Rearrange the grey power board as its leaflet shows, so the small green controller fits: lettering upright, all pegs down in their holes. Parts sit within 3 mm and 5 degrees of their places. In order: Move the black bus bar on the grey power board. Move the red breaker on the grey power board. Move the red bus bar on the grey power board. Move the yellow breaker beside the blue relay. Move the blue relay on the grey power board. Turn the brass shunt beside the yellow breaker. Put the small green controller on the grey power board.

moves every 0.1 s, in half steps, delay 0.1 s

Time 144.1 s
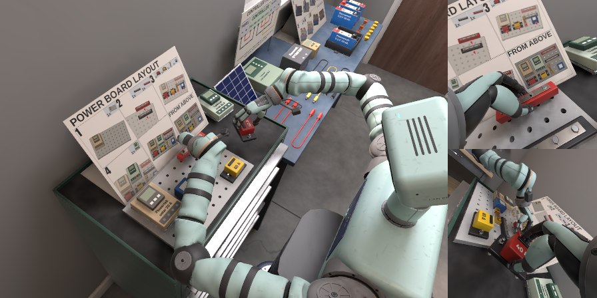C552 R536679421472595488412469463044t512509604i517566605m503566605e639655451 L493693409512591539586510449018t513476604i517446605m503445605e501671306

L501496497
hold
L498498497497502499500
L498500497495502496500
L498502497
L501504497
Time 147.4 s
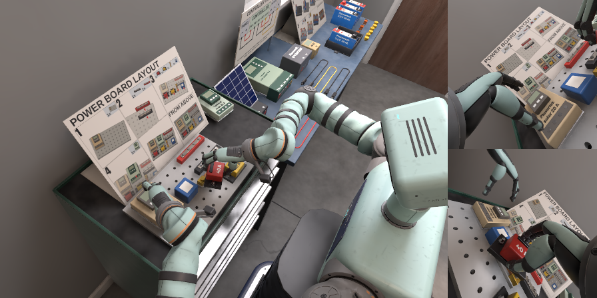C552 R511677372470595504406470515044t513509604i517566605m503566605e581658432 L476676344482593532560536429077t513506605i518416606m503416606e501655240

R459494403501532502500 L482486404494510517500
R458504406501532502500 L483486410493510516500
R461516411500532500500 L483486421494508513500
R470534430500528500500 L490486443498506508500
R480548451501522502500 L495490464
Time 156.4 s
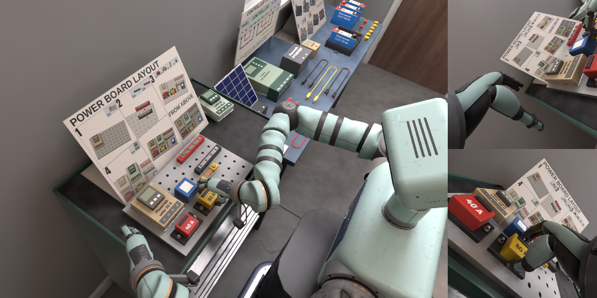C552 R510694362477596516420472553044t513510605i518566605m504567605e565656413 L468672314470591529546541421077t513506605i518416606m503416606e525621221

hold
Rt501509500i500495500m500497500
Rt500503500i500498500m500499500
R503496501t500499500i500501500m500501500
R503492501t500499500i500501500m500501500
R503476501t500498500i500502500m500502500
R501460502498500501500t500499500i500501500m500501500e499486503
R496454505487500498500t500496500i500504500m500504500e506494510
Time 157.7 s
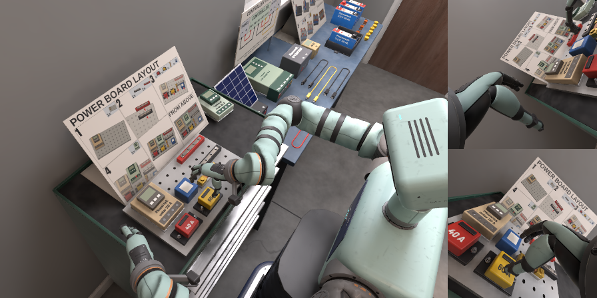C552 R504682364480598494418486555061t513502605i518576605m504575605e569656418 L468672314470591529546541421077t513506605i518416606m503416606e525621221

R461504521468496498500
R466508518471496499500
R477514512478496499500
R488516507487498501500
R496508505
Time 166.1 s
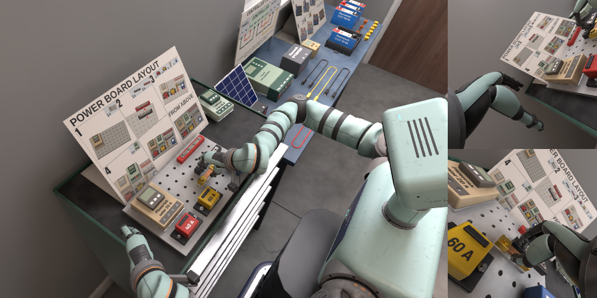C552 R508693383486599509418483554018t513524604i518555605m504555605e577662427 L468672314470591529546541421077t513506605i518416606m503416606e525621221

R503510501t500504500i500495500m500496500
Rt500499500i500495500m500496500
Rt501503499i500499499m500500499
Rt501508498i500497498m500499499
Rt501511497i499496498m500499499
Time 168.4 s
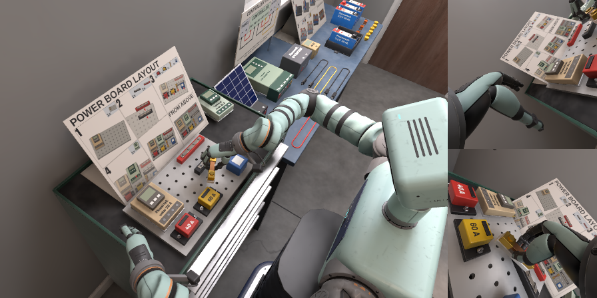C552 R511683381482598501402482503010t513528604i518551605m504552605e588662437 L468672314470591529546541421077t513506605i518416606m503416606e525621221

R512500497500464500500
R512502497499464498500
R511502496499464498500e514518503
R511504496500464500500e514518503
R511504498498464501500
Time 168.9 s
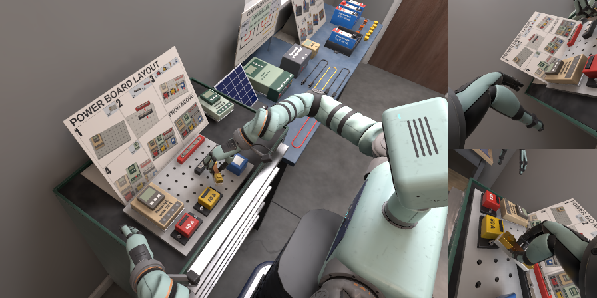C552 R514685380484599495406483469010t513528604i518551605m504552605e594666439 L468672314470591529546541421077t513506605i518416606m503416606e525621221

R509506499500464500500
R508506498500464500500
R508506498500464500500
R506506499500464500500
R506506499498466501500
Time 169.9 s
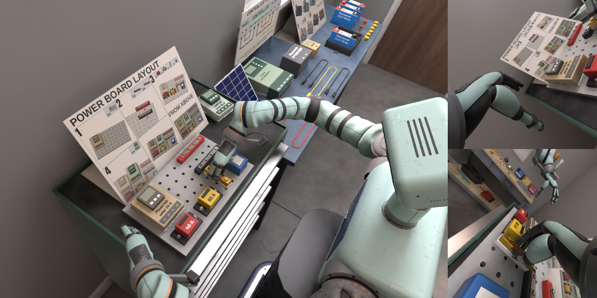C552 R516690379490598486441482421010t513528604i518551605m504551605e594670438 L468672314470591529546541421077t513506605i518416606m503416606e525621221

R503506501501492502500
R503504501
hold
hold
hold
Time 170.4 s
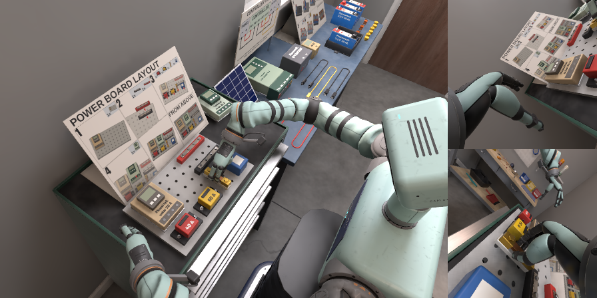C552 R516692379490598486446483418010t513528604i517551605m503551605e594672437 L468672314470591529546541421077t513506605i518416606m503416606e525621221

hold
hold
R504494500
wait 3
R503498501503496501500
R503500501508494502500t500510497i500494498m500496498
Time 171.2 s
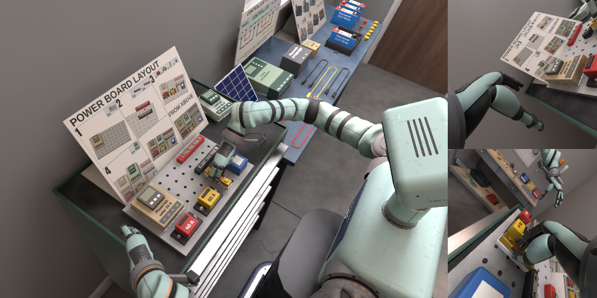C552 R516691379490598486446483418010t513528604i517551605m503551605e594671437 L468672314470591529546541421077t513506605i518416606m503416606e525621221

R503502501
R503504501
R504506500
R504508500
R503508501
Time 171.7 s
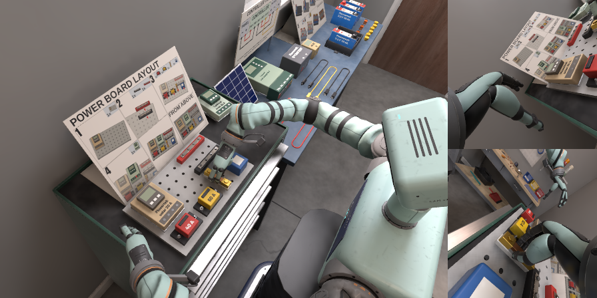C552 R516693379490599489448485416010t512528604i518551605m503551605e593672437 L468672314470591529546541421077t513506605i518416606m503416606e525621221

R503506501
R503502501
hold
hold
Rt500505498i500497499m500498499
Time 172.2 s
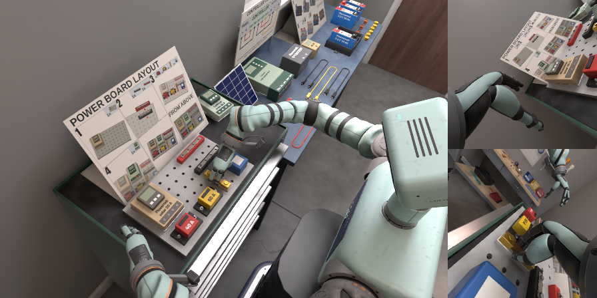C552 R516695379490599489448485416010t512528604i518551605m503551605e593673437 L468672314470591529546541421077t513506605i518416606m503416606e525621221

Rt501500500i500499500m500499500
R503496501t500499500i500501500m500501500
R504492502t500499500i500502500m500502500
R504476507t500498500i500503500m500503500
R503462517t500501500i500499500m500499500
R499462545505502504500t500495500i500505500m500505500
R497466576510504506500t500489500i500510500m500510500
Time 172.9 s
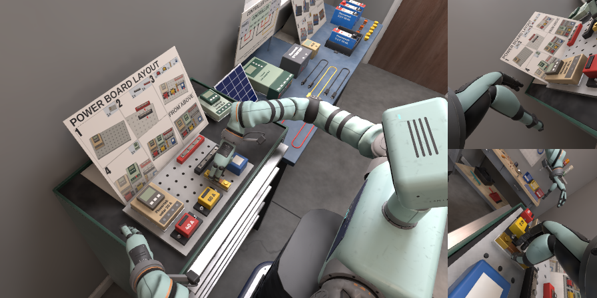C552 R516691380490599489448485416015t513526604i518553605m503553605e593670438 L468672314470591529546541421077t513506605i518416606m503416606e525621221

R496474595513506506500t500484500i500516500m500516500
R496480603515506510500t500482500i500518500m500518500
R496484607515506510500t500484500i500515500m500515500
R495486608515508510500
R493488606515508510500
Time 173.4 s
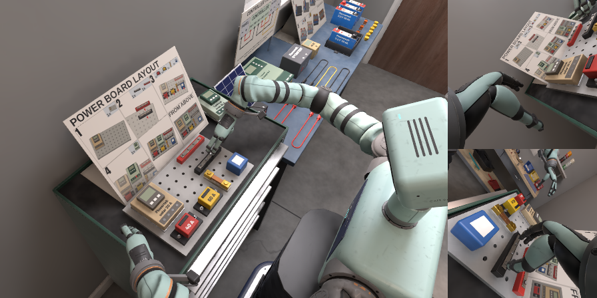C552 R515685406482598501445491417055t512506605i518574606m503574605e600664443 L468672314470591529546541421077t513506605i518416606m503416606e525621221

R495486605515508510500
R495486605516506511500
R496486607514506512500
R495488605514508512500
R495492605516508511500
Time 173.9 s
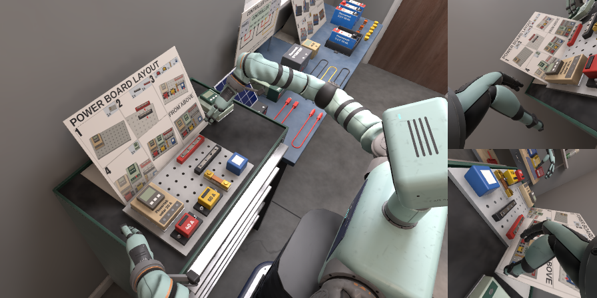C552 R512682437473595515440496420064t512501604i518577605m503577605e605661446 L468672314470591529546541421077t513506605i518416606m503416606e525621221

R495498601515506510500
R495508589512506509500
R495518559509504507500
R499522529
R502514511503502501500
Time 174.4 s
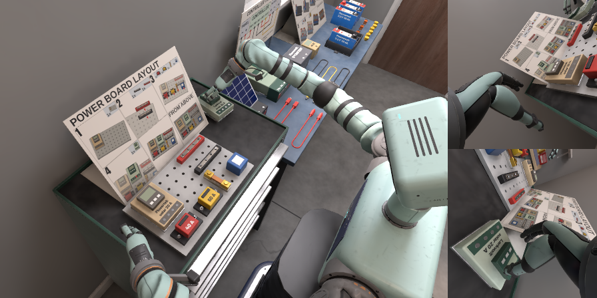C552 R511683462467590527437500423064t513501604i518577605m503578605e604661446 L468672314470591529546541421077t513506605i518416606m503416606e525621221

hold
hold
hold
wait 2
R501496497
R501496497
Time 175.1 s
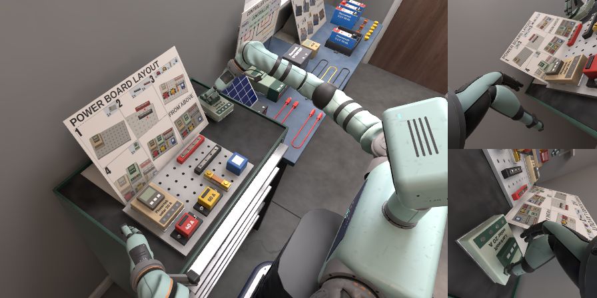C552 R511685464467590528436500423064t513501604i518577605m503578605e604662445 L468672314470591529546541421077t513506605i518416606m503416606e525621221

hold
hold
R503510501
R503522501499500503500t500503500i500497500m500497500
R503524501t500508500i500492500m500492500
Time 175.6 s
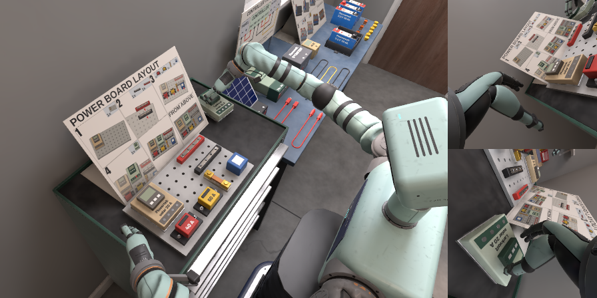C552 R510687463467590528436500423064t513501604i518577605m503577605e604662445 L468672314470591529546541421077t513506605i518416606m503416606e525620221

R503518501t500512500i500488500m500488500
R504510500t500512500i500488500m500488500
Rt500499500i500488500m500488500
Rt501504500i500499500m501500500
Rt501512499i500497499m501500499
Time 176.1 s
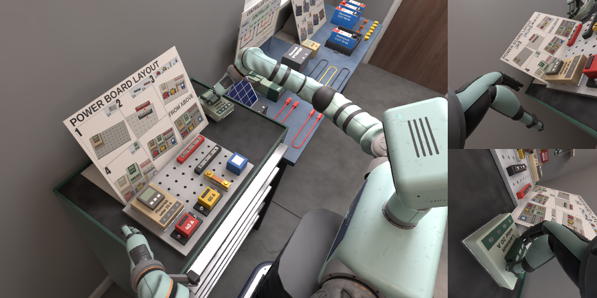C552 R510691463465590528436499423048t512504605i518565606m503565606e604665445 L468672314470591529546541421077t513506605i518416606m503416606e525621221

Rt502522498i500496499m501500499
Ri500493499m500497499
Ri500489499m500493499
hold
R499498498
R500486500
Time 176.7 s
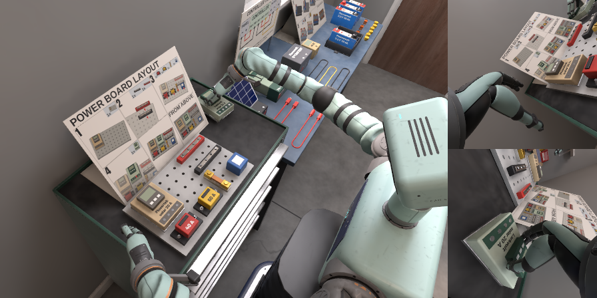C552 R511691464465590528436499423047t512508604i517568605m503568605e604665445 L468672314470591529546541421077t513506605i518416606m503416606e525621221

R502470499
R505444497
R512422493
R524416481
R535426470500498500500t499518498
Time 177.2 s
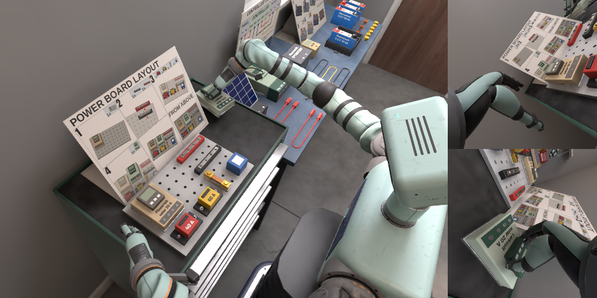C552 R511681463466590528436499423047t514508605i518568605m504568606e604660446 L468672315470591529546541421077t513506605i518416606m503416606e525620221

R545452459500496500500
R547478446
R529490427
R505494411497496499500
R487496403497494499500
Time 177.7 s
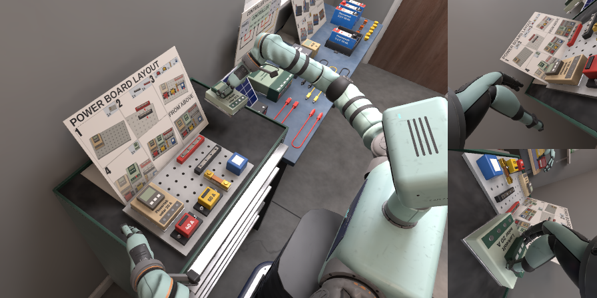C552 R520670450465589528437500422047t513508605i518568605m504568606e615657450 L468672314470591529546541421077t513506605i518416606m503416606e525620221

R473496400
R464496400500496500500
R461494402500494500500
R460494405
R459494408498496501500
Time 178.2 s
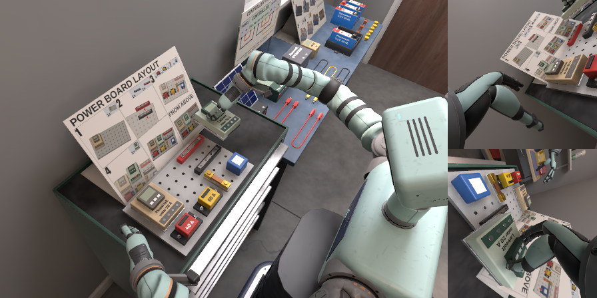C552 R512671423465590526440500420047t513508605i518568605m504568606e605657447 L468672314470591529546541421077t513506605i518416606m503416606e525621221

R458494406
R456494407499496503500
R456494407499496503500
R456496407498496501500
R458506411498496501500
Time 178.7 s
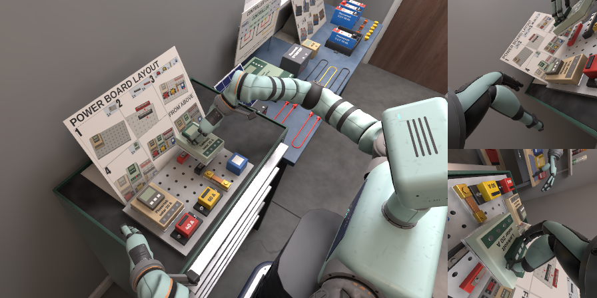C552 R498671398464590525443500418047t513508605i518568605m504568606e587656437 L468672314470591529546541421077t513506605i518416606m503416606e525620221

R462518416
R469534432501496502500
R479548452
R490544476
R500534493t498518497m500493498
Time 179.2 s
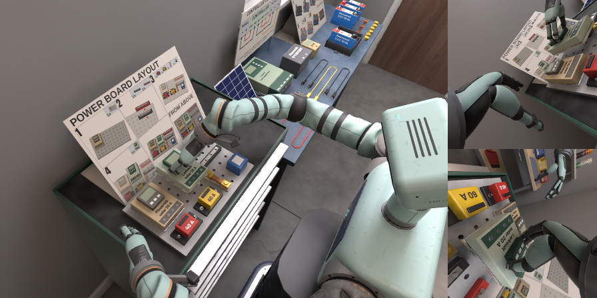C552 R487679377463590524446500416047t513509605i518568605m504568606e574659425 L468672314470591529546541421077t513506605i518416606m503416606e525620221

R504516500e501524495
Re500514496
hold
hold
hold
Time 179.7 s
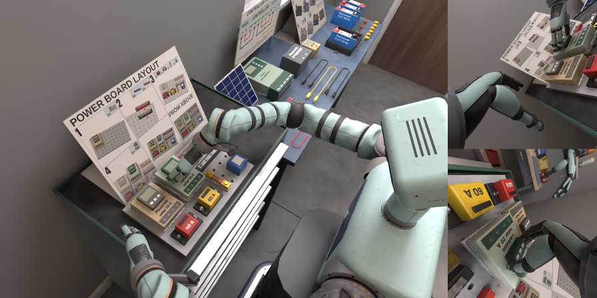C552 R487684376463590524446499416047t512509604i518568605m504568605e574663423 L468672314470591529546541421077t513506605i518416606m503416606e525620221

Rt501518498
R505494501
R507494503
hold
hold
hold
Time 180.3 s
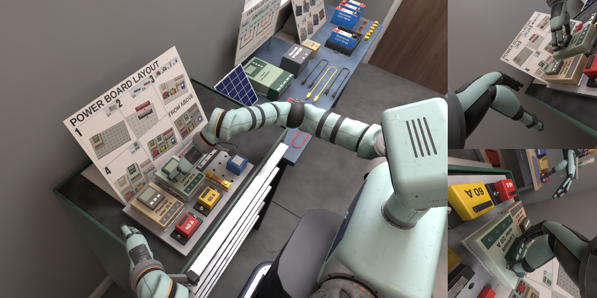C552 R487684376463590524446499416047t512509604i518568605m504568605e574663424 L468672314470591529546541421077t513506605i518416606m503416606e525620221

R503498501495500496500
R500502500493500492500
R500504500
R503504501
R504506500
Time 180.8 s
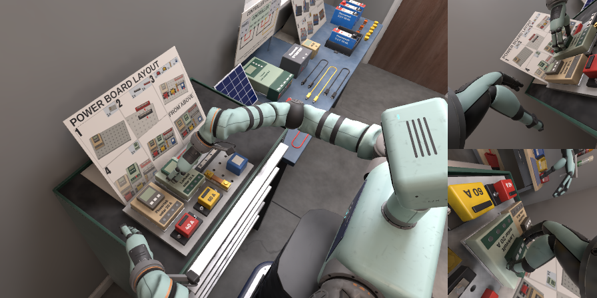C552 R487686376466592521446499416047t512508604i518568605m504568605e574664423 L468672314470591529546541421077t513506605i518416606m503416606e525620221

R504506500
R505506501
R505506501
hold
hold
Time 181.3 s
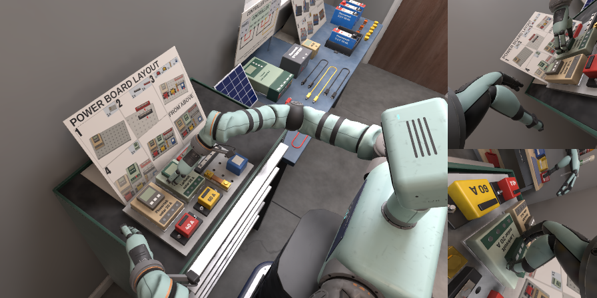C552 R487689376466592521446499416047t512508604i518568605m504568605e574666423 L468672314470591529546541421077t513506605i518416606m503416606e525620221

Rt501514499i500492499m500495499
Rt500505500i500497500m500498500
Rt500499500i500501500m500501500
R503492501t500499500i500501500m500501500
R508476502t500499500i500502500m500502500
R517458506498500501500
R542448517494498501500t500496500i500504500m500504500
R569444529490498503500t500491500i500510500m500510500
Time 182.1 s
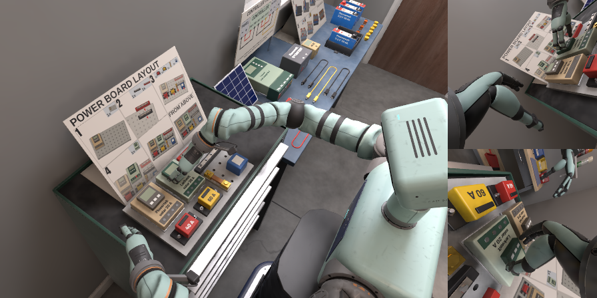C552 R488684377465591521446498416052t512506605i518570606m504570605e575663424 L468672314470591529546541421077t513506605i518416606m503416606e525620221

R587448537489498504500t500488500i500513500m500513500
R594452540487496505500
R595456539486496504500
R594458537488496503500
R591460536488498503500m500501500
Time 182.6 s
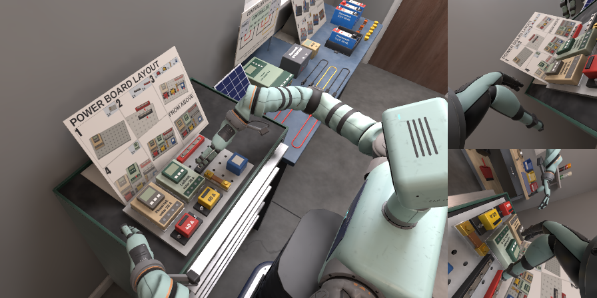C552 R510671385460591510448486416078t512494604i518584606m503584605e593661440 L468672314470591530546541421077t513506605i518416606m503416606e525621221

R583464534489498502500
R564472525493498500500
R542482517
R521490508497498499500
hold
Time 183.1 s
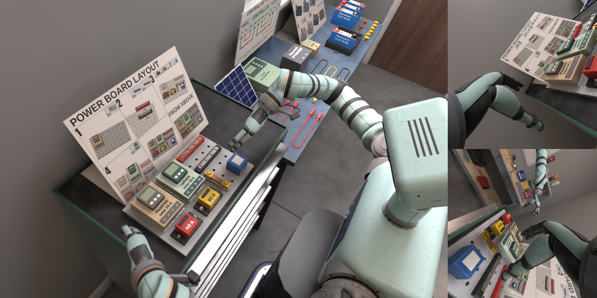C552 R530663393458591503450479416078t512493604i518584606m503584605e612659449 L468672314470591529546541421077t513506605i518416606m503416606e525621221

hold
hold
hold
hold
hold
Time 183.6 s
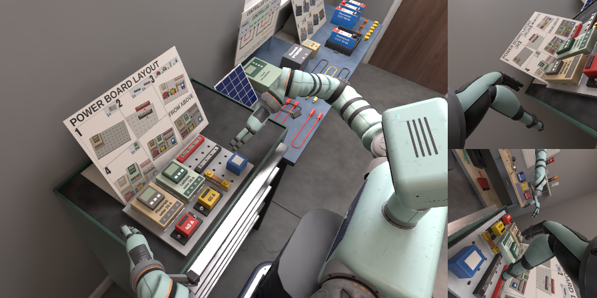C552 R530663393458591502450478416078t512493604i518584606m503584605e613659449 L468672314470591529546541421077t513506605i518416606m503416606e525621221

R503496501
hold
hold
hold
hold
